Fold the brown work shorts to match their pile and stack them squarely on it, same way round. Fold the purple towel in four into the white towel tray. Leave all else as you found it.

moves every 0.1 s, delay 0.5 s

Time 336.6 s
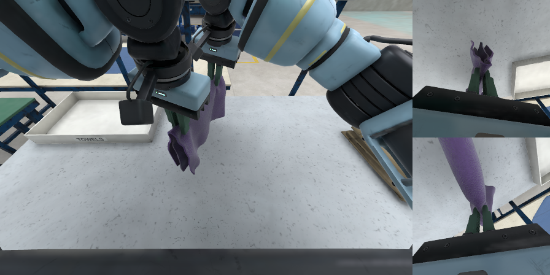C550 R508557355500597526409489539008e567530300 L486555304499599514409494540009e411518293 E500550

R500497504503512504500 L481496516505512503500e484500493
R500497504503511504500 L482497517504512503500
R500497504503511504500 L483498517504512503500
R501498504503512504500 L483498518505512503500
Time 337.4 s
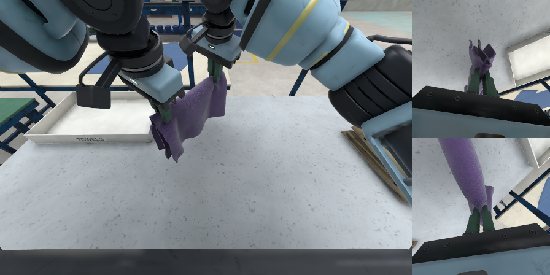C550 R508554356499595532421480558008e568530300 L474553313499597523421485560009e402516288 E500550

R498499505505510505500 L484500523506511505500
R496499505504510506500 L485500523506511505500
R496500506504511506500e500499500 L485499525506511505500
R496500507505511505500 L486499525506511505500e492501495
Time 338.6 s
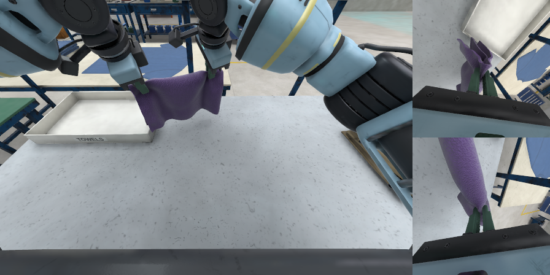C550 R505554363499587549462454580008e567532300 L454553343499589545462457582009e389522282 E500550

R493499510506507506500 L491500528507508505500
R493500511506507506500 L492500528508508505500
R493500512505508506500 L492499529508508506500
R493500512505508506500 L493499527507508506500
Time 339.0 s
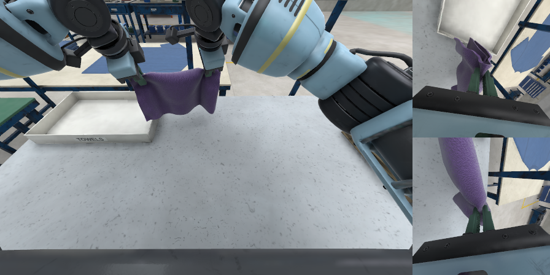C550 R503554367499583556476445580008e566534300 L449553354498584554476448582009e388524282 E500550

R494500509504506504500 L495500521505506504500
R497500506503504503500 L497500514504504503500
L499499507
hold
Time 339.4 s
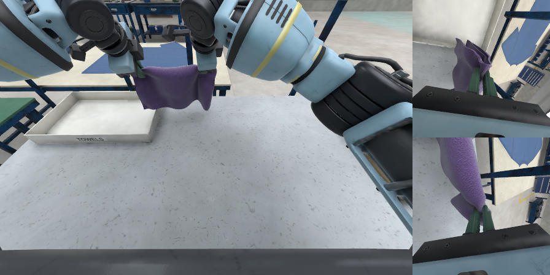C550 R500554372498578563490437577008e563535300 L445553367499578562490438578009e389526283 E500550

hold
hold
hold
B500501500
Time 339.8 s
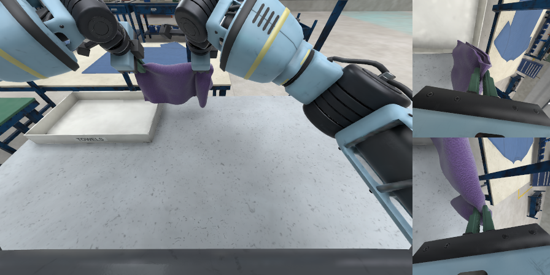C550 R498554375499574567499433574008e560536300 L443553375499574567499433574009e390528285 E500550

B500503500
B500507500
B500512500
B500516500
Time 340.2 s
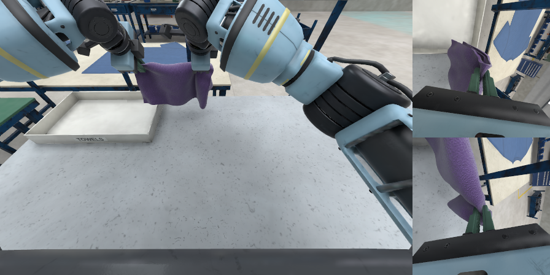C550 R498554375499574567499433574008e560537300 L443553375499574567499433574009e391528285 E500550

B500520500
B500523500
B500526500
B500529501
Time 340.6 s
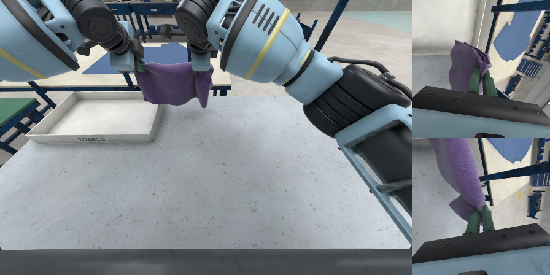C550 R498554375499574567499433574008e560537300 L443553375499574567499433574009e391528285 E500550

B500531501
B500533500
B500535500
B500537500
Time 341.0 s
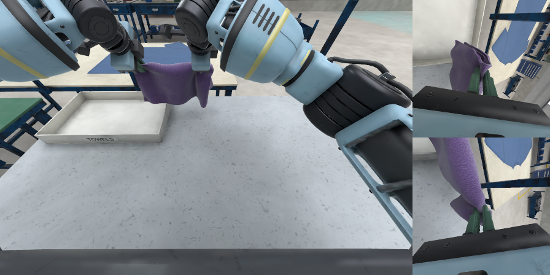C550 R498554375499574567499433574008e561537300 L443553375499574567499433574009e392528285 E500550

B500538500
B500538500
B500538501
B500538501
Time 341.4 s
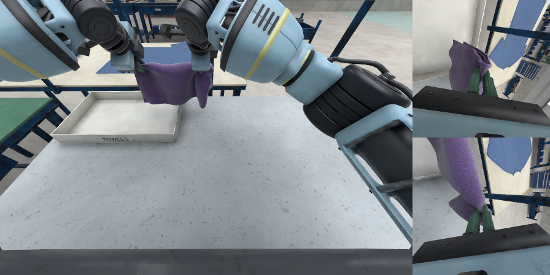C550 R498554375499574567499433574008e562537300 L443553375499574567499433574009e392528285 E500550

B500537500
B500536500
B500535500
B500532500
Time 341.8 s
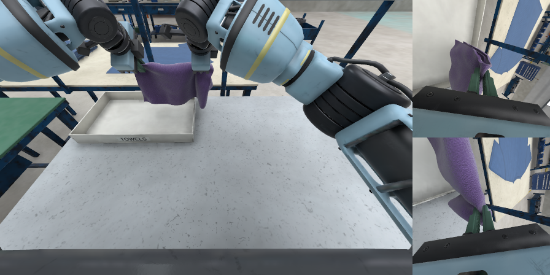C550 R498554375499574567499433574008e562537300 L443553375499574567499433574009e393528285 E500550

B500530500
B500527501
B500524501
B500521500
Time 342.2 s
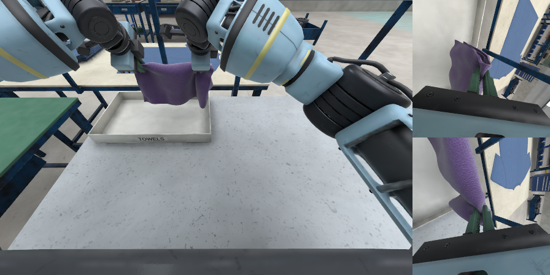C550 R498554375499574567499433574008e562536300 L443553375499574567499433574009e393528285 E500550

B500517500
B500513500
B500509500
B500505500
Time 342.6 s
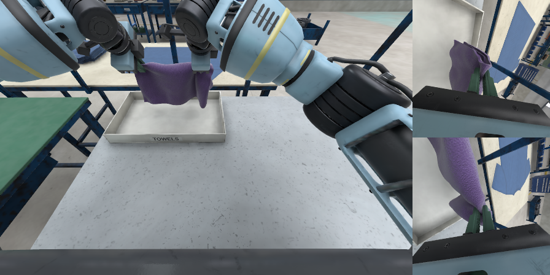C550 R498554375499574567499433574008e562536300 L443553375499574567499433574009e392528285 E500550

hold
hold
hold
hold
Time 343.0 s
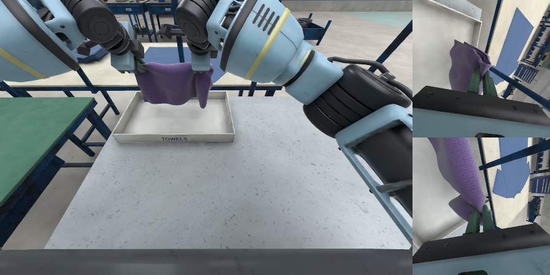C550 R498554375499574567499433574008e561536300 L443553375499574567499433574009e391528285 E500550

hold
hold
hold
hold
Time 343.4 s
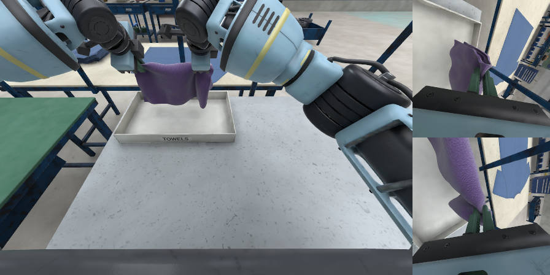C550 R498554375499574567499433574008e560536300 L443553375499574567499433574009e390528285 E500550

hold
hold
hold
hold
hold
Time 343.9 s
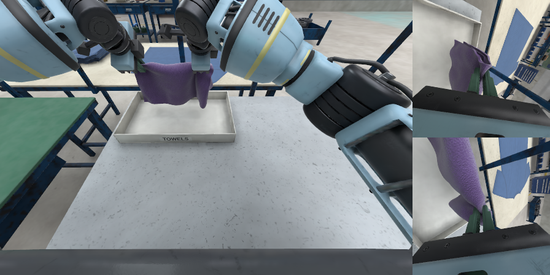C550 R498554375499574567499433574008e560537300 L443553375499574567499433574009e391528285 E500550

hold
hold
hold
hold
hold
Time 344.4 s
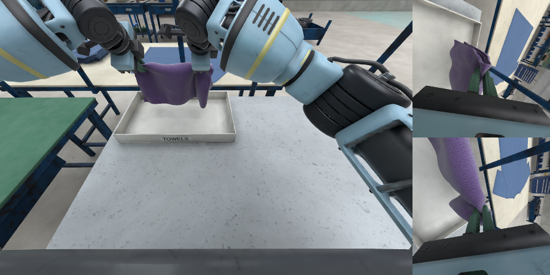C550 R498554375499574567499433574008e560537300 L443553375499574567499433574009e391528285 E500550

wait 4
R500502503501502499500 L500502503
R501503506501503498500 L501503506502500501500
R501505509502504496500 L502506509
R502506512503505495500 L502507511503499502500
R502507512503505495500 L502507513503499502500
R502507512502506495500 L502507513503499502500
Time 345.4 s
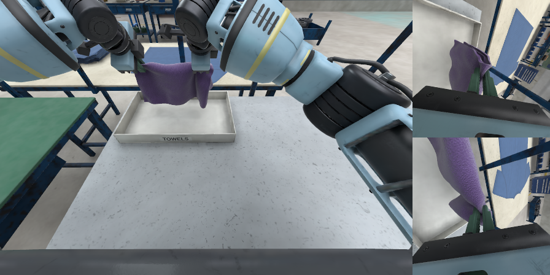C550 R498554376499574567499433574008e560537300 L443553375499574567499433574009e391528285 E500550

R502507512502506495500 L502507512503500501500
R502507512503505495500 L502506511503500501500
R501506509503504497500 L501505510503499501500
R501504506502503498500 L502503507
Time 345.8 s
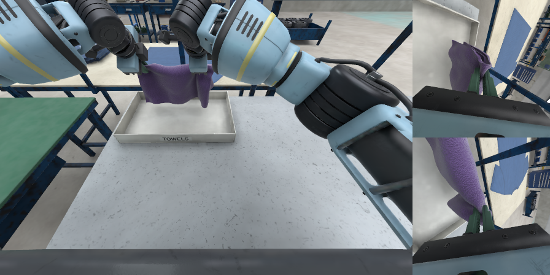C550 R499557380509572569499431572008e556536300 L443556379497573569499431573009e393529286 E500550

R501502503 L501501503502500501500
R500500501
hold
hold
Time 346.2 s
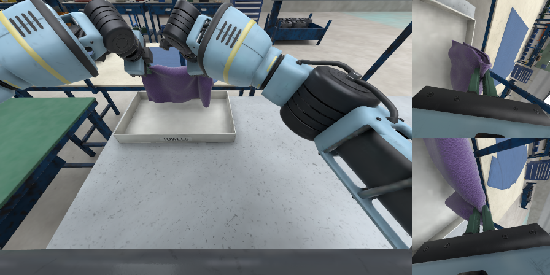C550 R500559385519569570499429570008e548536299 L444558384495570571500429570009e396531289 E500550

hold
hold
hold
hold
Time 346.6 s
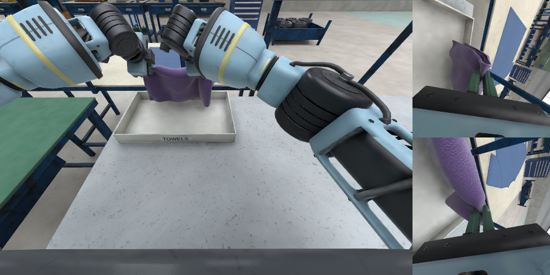C550 R500560386521568570500428570008e546536299 L444559386494569572500428569009e397532289 E500550

hold
hold
hold
hold
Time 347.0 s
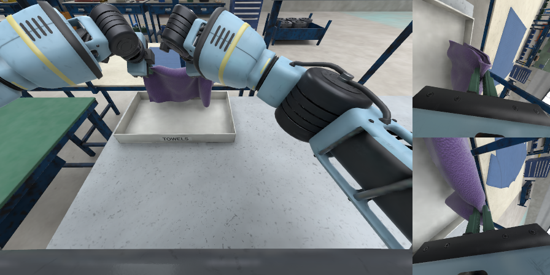C550 R500560386521568570500428570008e546536299 L444559386494569572500428569009e397532289 E500550

hold
hold
hold
hold
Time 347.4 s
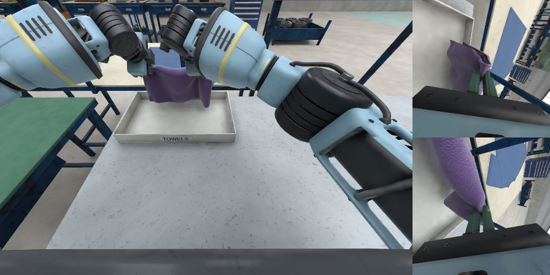C550 R500560386521568570500428570008e546536299 L444559386494569572500428569009e397532289 E500550

hold
hold
hold
hold
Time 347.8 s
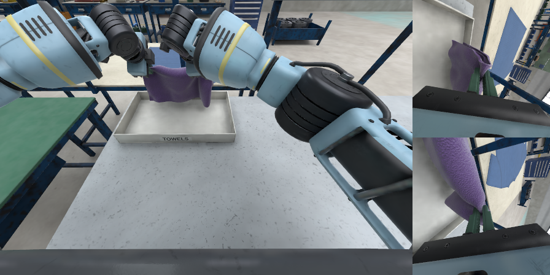C550 R500560386521568570500428570008e546536299 L444559386494569572500428569009e397532289 E500550

hold
hold
R500503499 L500503499
R500506497 L500507497500500500500
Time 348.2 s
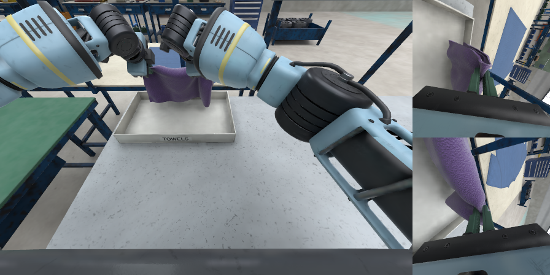C550 R500560386521568570500428570008e546536299 L444559386494569572500428569009e397532289 E500550

R500510495 L499510495
R500512493500500500500 L499512493
R500513492499500500500 L500513492500500500500
R500512492 L500513492499500500500
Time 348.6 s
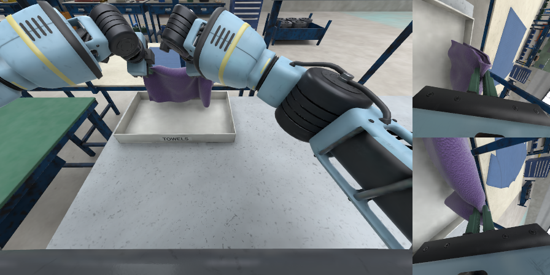C550 R500560386521568570500428570008e546536299 L444559386494569572500428569009e397532289 E500550

R501511492499501500500e505505501 L500512491
R501512491e507504501 L500512491
R500512490 L500512490500501501500e495500497
R500511489 L500512490e495500497
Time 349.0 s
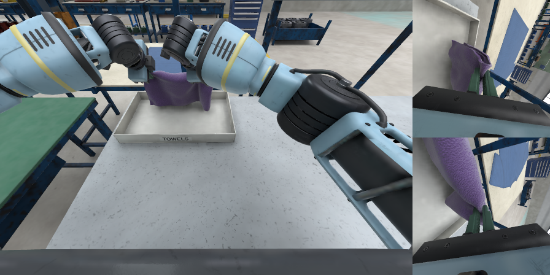C550 R500565384521568570499429570008e548539299 L444564383494570571499428570009e395534289 E500550

R501510490500500500500 L500510490499500500500e495503497
R501512489499500500500 L500512488
R500509489 L500509489
R500510489 L500511489
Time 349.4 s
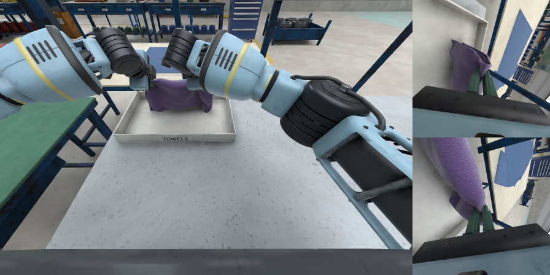C550 R500570380522569569500430571008e551542300 L444569379494571570499429571009e393536288 E500550

R500510490499500500500 L500511489500501500500
R500511490 L500510489499501500500
R501510489 L500510489
R501510489 L500510489
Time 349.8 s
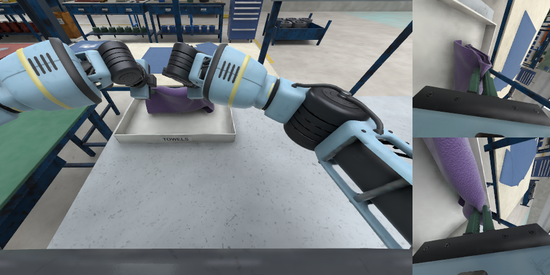C550 R500576375522570568499430572008e554545300 L444575375494572569499430572009e391538286 E500550

R501510489499501500500 L500510489
R500510489 L500510489499500500500
R500507491 L500508491
R500505494 L500505494
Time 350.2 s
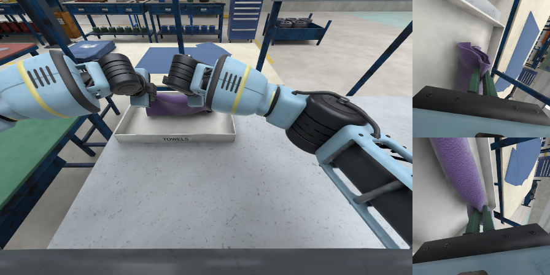C550 R500580370522571567499431573008e556548300 L444579370494572569499431572009e388540284 E500550

R500502497 L500502497
R500501499 L500501499
hold
hold
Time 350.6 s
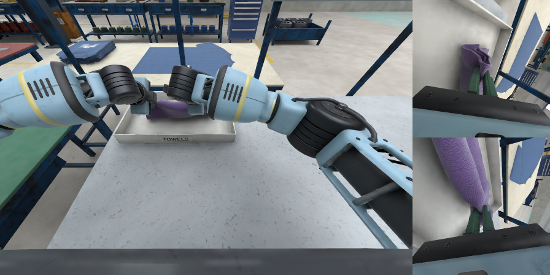C550 R501585366522571567499432573008e558551300 L444584365494573568499432573009e386542283 E500550

hold
R500502498500500501500 L500502498
R500505495499499502500 L500505495
R501507493 L500508492499500501500
R501508491499499502500 L500509491
R500510490499498502500e509504500 L500509491498500500500
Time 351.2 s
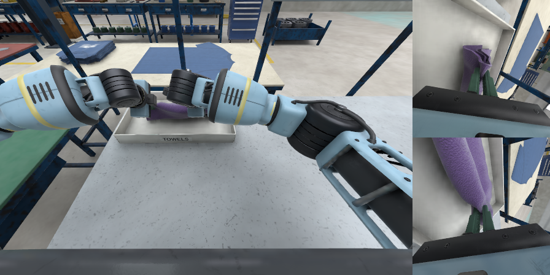C550 R500586365522571567499432573008e559552300 L444585364494573568499432573009e385543282 E500550

R500510490498498502500 L499510490e496500497
R500509490498498502500 L499510490498501500500
R500509490499498503500 L500509490
R501510490499499503500 L501510489498500501500
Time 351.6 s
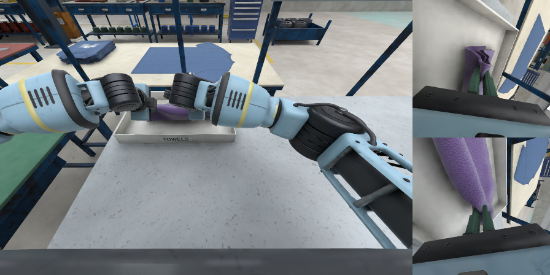C550 R501588362520572566500433574008e560554300 L445587362494574567499432574009e384543282 E500550

R501509490498499502500e506513497 L500510489
R500509490498499502500e505516496 L500510489
R500509490499499502500e505516496 L499509490499500500500
R501507492499499502500e505514496 L500507492498501500500
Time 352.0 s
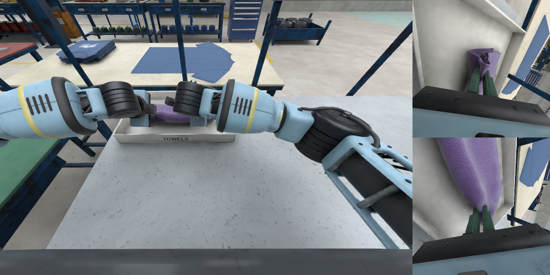C550 R500592358516574565499434575008e564556299 L444591357495575566499434575009e383544280 E500550

R501505495e503511497 L500505495
R500502498e501506498 L501502497499500500500
hold
L500500500
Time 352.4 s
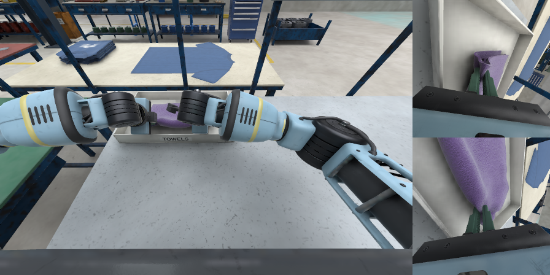C550 R501596353512576564500436576008e567561298 L445595353494576565499435576009e382546279 E500550

L500501500
hold
hold
R500499500499499501504 L500499499498500500509
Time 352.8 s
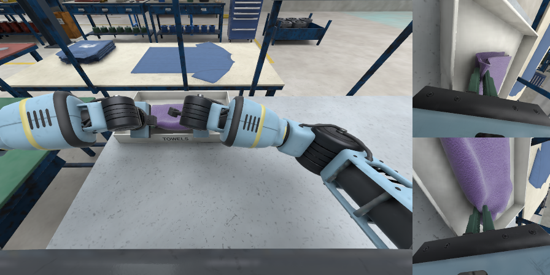C550 R501598351510576564500436577008e568566297 L445597351494576564499436577009e381546279 E500550

R500498499498498501508 L500498499498500500510
R500498499497499501500 L500498500498500500505
R500498499497499502508 L500498499497500500505
R500498499497499502500 L500498499497500500500
R501498499497499501508 L500497500497500500511
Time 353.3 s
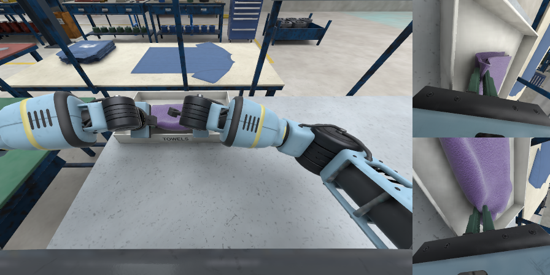C550 R501598351510576564499436577008e568566297 L445597351494577564499436577009e381546279 E500550

R500498500497499501500 L500498499497500500500
R500498500497499501500 L499498499497500500500
hold
hold
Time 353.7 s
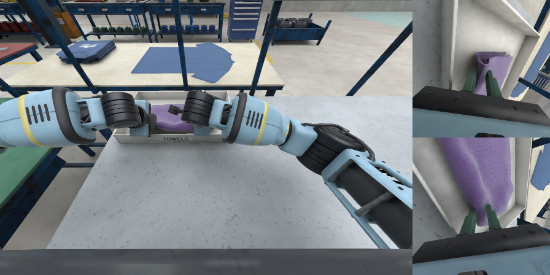C550 R501597351507579561499439579024e569566297 L445596350494579561499439579024e381546279 E500550

hold
R500500498498500501500 L500500498498501500500
R500500496495499501500 L500500496495501499500
R500499495493499502500 L500499495493501498500
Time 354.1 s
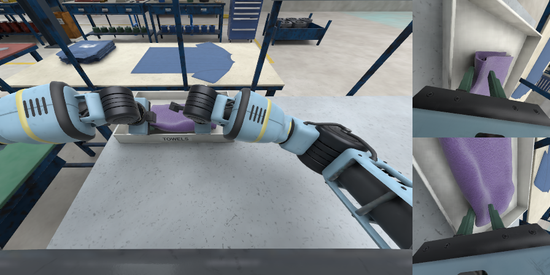C550 R501596350505582557499443582032e569565297 L444595350494582557499442582032e382545279 E500550

R500498494491499502500 L500499495491501498500
R501499494490498502500 L500498494491501498500
R501498494491498502500 L500497494491501498500
R501497494491499501500 L499496494490501499500
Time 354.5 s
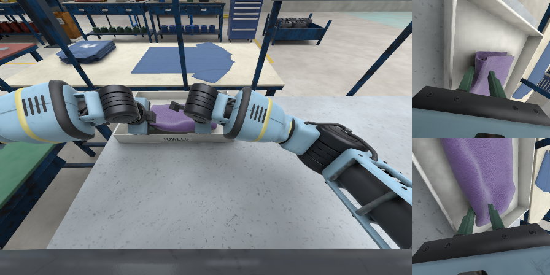C550 R501596350504583555499445583032e569565297 L445595349495583556500444583032e382544279 E500550

R500496494490500500500e495492503 L500495494490500500500
R500494494490500499500 L500494495490500500500
R500492495490500499500 L500493495490500500500
R500489496492500500500 L500489496492500500500
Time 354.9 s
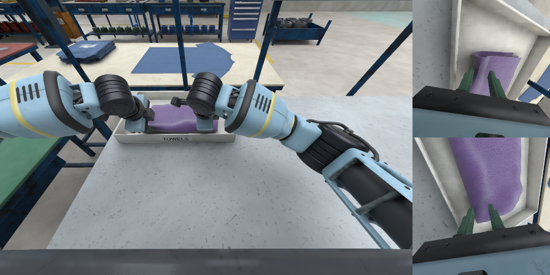C550 R501596347500590544499456590032e569565297 L445595347499590545499455590032e382543280 E500550

R500485497494500500500 L500484497494500500500e503489502
R500481497495500500500 L500480497495500500500e503488502
R500478497496499500500 L500478498496500500500e505487503
R501479497496499499500e498481503 L500480498496500501500
